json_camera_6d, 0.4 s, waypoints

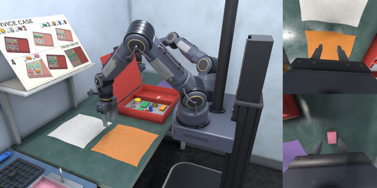R -25 -134 1692, 3 91 41, -85 -19 48, 53. L -162 136 1037, 3 91 42, 44 -38 81, 50. Base. Camera 657, -3 -91 -42
{"right": {"position": [-0.025, -0.134, 1.692], "rotation": [-0.518, 0.365, -0.774, -0.855, -0.190, 0.482], "gripper": 0.053}, "left": {"position": [-0.162, 0.136, 1.037], "rotation": [-0.899, -0.161, 0.407, 0.437, -0.384, 0.813], "gripper": 0.050}, "base": [0.000, 0.000, 0.000]}

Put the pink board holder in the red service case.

{"right": {"position": [-0.032, -0.097, 1.715], "rotation": [-0.518, 0.368, -0.772, -0.855, -0.197, 0.480], "gripper": 0.053}, "left": {"position": [-0.162, 0.136, 1.037], "rotation": [-0.899, -0.161, 0.408, 0.437, -0.385, 0.813], "gripper": 0.050}, "base": [0.000, 0.000, 0.000]}
